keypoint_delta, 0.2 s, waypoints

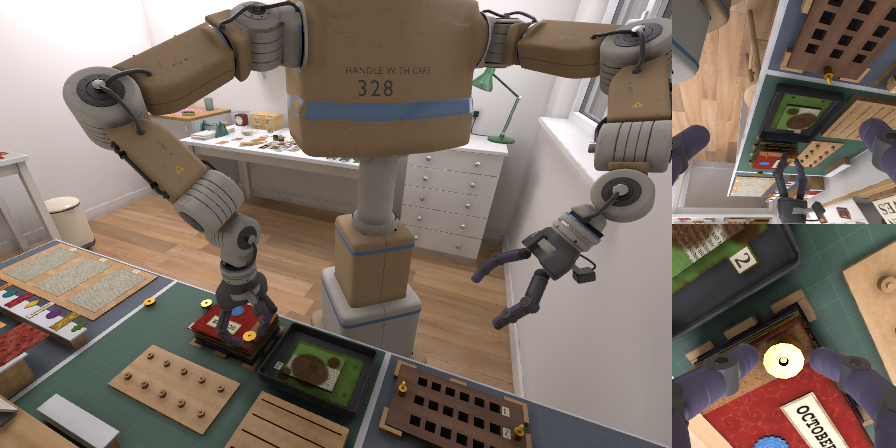R -166 495 449, 0 100 0, -82 0 -57, 31, tips 0 -24 146, 0 24 146. L 267 365 418, -57 82 5, -9 0 -100, 95, tips 0 56 146, 0 -55 147. Base. Camera 560, 1 48 88, 100 -1 0

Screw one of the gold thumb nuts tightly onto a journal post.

R500501499497499498504499504t500504500i500496500 L500500500500500495500500504t500500500i500500500 B500500500
